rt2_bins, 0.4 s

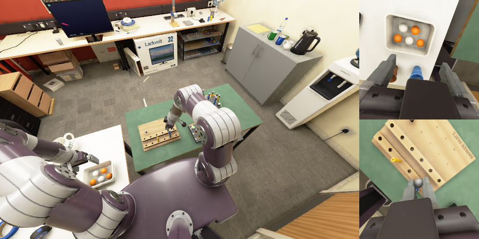R 459 -118 923, 18 27 -95, 84 -54 1, 17. L 360 384 991, 0 0 -100, 0 -100 0, 94. Base. Camera 8 -26 1704, 51 -21 -83, -38 -92 0

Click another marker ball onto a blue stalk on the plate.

0 113 120 124 129 128 132 255 128 128 128 128 128 128 0 128 128 128
